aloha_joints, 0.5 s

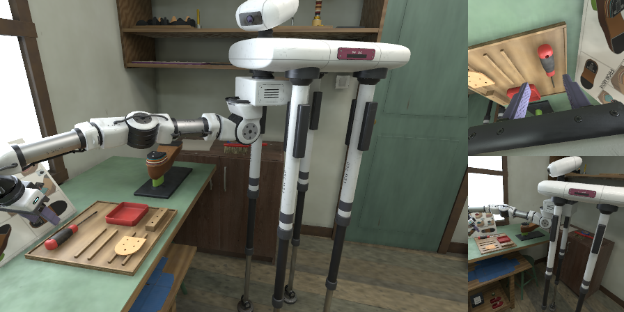R joints -8 98 -116 28 -78 112 -31, 856 154 115, -24 -45 -86, 88 -47 0, 56. Torso joints 656. Base. Camera 567 874 521, -30 -89 -35, -95 31 2
[-0.140, 1.713, -2.031, 0.496, -1.359, 1.949, -0.536, 0.51, 0.656, 0.000, 0.000, 0.000]

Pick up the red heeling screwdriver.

[-0.077, 1.637, -2.039, 0.589, -1.375, 1.848, -0.473, 0.51, 0.657, 0.000, 0.000, 0.000]
